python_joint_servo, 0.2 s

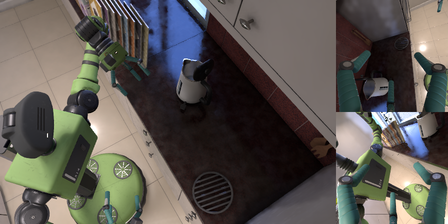R joints 57 43 -19 111 -40 88 -27, 333 -95 332, -38 88 -27, 92 36 -14, 102. L joints 42 102 31 126 -55 81 26, 305 257 447, 78 -36 -51, -44 -90 -3, 102. Torso joints 725. Camera 507 -149 1156, -10 42 -90, 97 25 0
right.servo_j([1.002, 0.744, -0.330, 1.936, -0.702, 1.537, -0.471])
right.gripper.move(0.102)
left.servo_j([0.736, 1.779, 0.543, 2.206, -0.962, 1.422, 0.462])
left.gripper.move(0.102)
torso.move(0.725)

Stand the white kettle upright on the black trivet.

right.servo_j([1.001, 0.744, -0.330, 1.935, -0.702, 1.537, -0.471])
left.servo_j([0.785, 1.698, 0.363, 2.202, -1.140, 1.480, 0.499])
